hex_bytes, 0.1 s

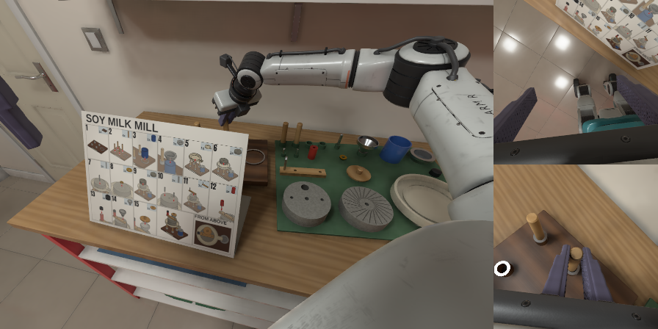R -74 350 597, -34 79 51, 84 1 54, 19. L -299 121 143, 0 100 0, 87 0 50, 128. Base. Head -30 43. Camera 494, 0 68 73, 100 0 0

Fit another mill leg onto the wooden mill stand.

7E680581B7FA80B7FCFFF800800800800800800000800800800800800
